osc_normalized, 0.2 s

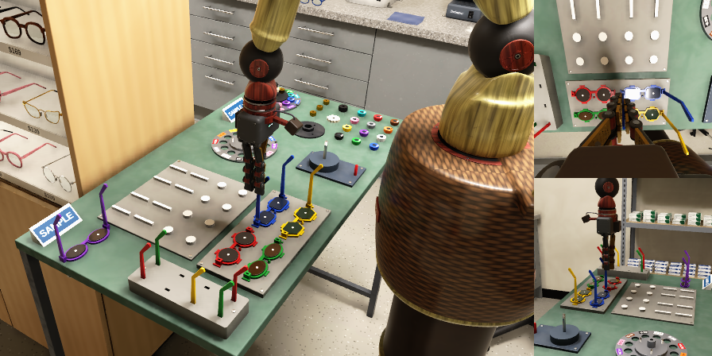R 465 -13 114, 1 -1 -100, -41 -91 0, 3. Base. Camera 378 920 754, 6 -83 -55, -100 -9 3

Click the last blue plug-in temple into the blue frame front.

[0.001, -0.002, -0.028, 0.000, 0.000, 0.000, 1.00, 0.000, 0.000, 0.000]
